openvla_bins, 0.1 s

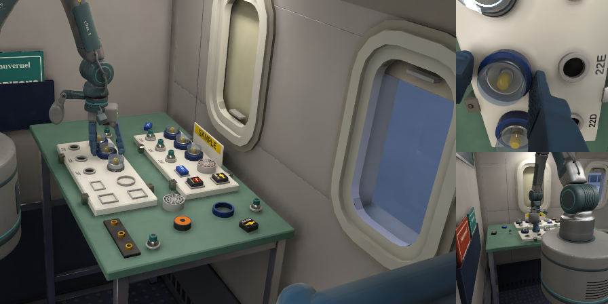R -394 -4 1662, -10 91 41, -99 -4 -14, 64. Base. Camera 755, 9 -91 -41

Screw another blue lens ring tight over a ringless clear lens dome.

131 130 124 132 88 110 181 128 128 128
